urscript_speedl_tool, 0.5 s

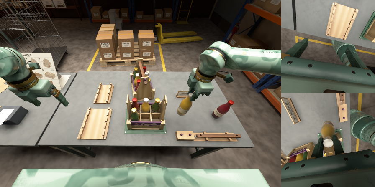R 242 406 308, 0 100 1, -1 1 -100, 27. L -381 384 251, 0 100 0, 100 0 0, 110. Base. Head 0 52. Camera 694, 0 78 62, 100 0 0

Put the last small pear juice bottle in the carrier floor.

speedl(in_tool([-0.156, 0.156, -0.013, 0.00, 0.00, 0.00]), a=5) # right
rq_move(255) # right
speedl(in_tool([0.000, 0.000, 0.000, 0.00, 0.00, 0.00]), a=5) # left
rq_move(0) # left
set_base([0.000, 0.000, 0.000])
set_head([0.00, 0.00])
